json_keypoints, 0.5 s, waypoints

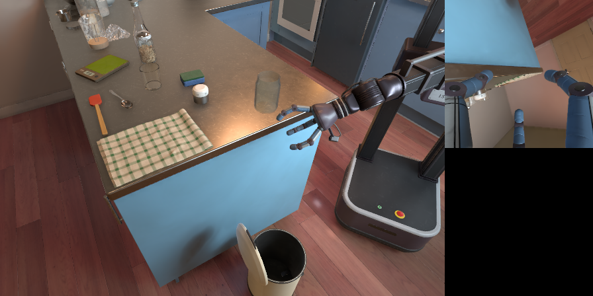R 646 -516 962, 47 -74 -49, 75 5 65, 97, tips 0 -57 147, 49 28 147, -49 28 147. Camera 1318 -378 1552, -61 -35 -71, -47 88 -3
{"arm": {"points": [589.4, -427.4, 1020.5, 601.6, -518.4, 923.7, 689.6, -513.1, 1000.0], "thumb": [0.0, -56.6, 146.9], "index": [48.5, 28.3, 147.2], "middle": [-48.5, 28.3, 146.9]}}

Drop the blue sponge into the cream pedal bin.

{"arm": {"points": [590.2, -428.4, 1096.5, 601.1, -517.6, 997.8, 690.3, -513.7, 1073.4], "thumb": [0.0, -56.8, 146.9], "index": [48.8, 28.5, 147.2], "middle": [-48.8, 28.6, 146.9]}}
